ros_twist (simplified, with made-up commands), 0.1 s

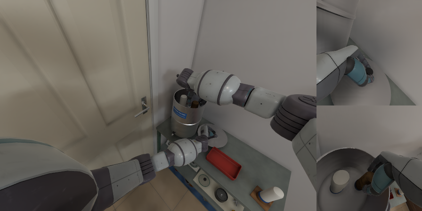R 775 51 321, 1 -1 -100, 63 -78 1, 56, tips 22 20 153, 30 96 155, 6 96 155. L 809 -150 42, 52 -67 -54, -79 -61 0, 11, tips 21 -36 153, 23 -80 154, 9 -56 78. Base. Camera 102 34 856, 68 30 -67, 41 -91 0

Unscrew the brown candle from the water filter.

right_twist: {linear: {x: 0.000, y: 0.000, z: 0.000}, angular: {x: 0.00, y: 0.00, z: 0.00}}
right_gripper: {position: 0.047}
right_thumb: {thumb_x: 0.000, thumb_y: 0.040, thumb_z: 0.000}
right_index: {index_x: 0.000, index_y: -0.030, index_z: 0.000}
right_middle: {middle_x: 0.000, middle_y: -0.030, middle_z: 0.000}
left_twist: {linear: {x: 0.000, y: 0.000, z: 0.000}, angular: {x: 0.00, y: 0.00, z: 0.00}}
left_gripper: {position: 0.000}
left_thumb: {thumb_x: 0.000, thumb_y: 0.000, thumb_z: 0.000}
left_index: {index_x: 0.000, index_y: 0.000, index_z: 0.000}
left_middle: {middle_x: 0.000, middle_y: 0.000, middle_z: 0.000}
cmd_vel: {linear: {x: 0.000, y: 0.000}, angular: {z: 0.00}}
